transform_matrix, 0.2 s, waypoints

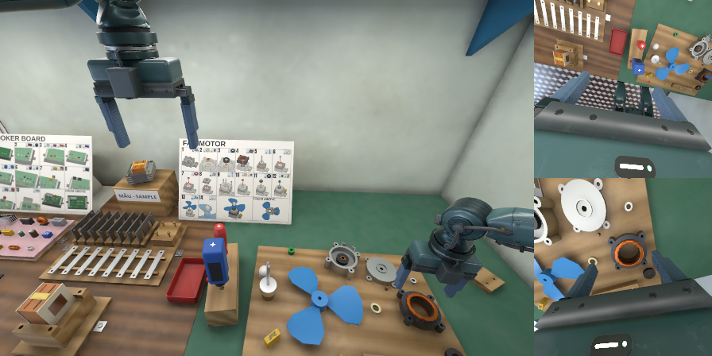R 433 -339 104, -1 0 -100, -14 -99 1, 95. L 459 205 440, 0 0 -100, 0 -100 0, 110. Base. Camera 118 4 588, 84 4 -54, 5 -100 0
right matrix: 0.990 -0.143 -0.005 0.433 -0.143 -0.990 -0.005 -0.339 -0.005 0.005 -1.000 0.104; gripper: 0.095
left matrix: 1.000 0.001 -0.001 0.459 0.001 -1.000 -0.001 0.205 -0.001 0.001 -1.000 0.440; gripper: 0.110
base: 0.000 0.000 0.000

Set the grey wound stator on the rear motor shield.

right matrix: 0.984 -0.177 -0.004 0.424 -0.177 -0.984 -0.014 -0.349 -0.001 0.015 -1.000 0.083
left matrix: 1.000 0.001 -0.001 0.459 0.001 -1.000 0.000 0.205 -0.001 0.000 -1.000 0.440
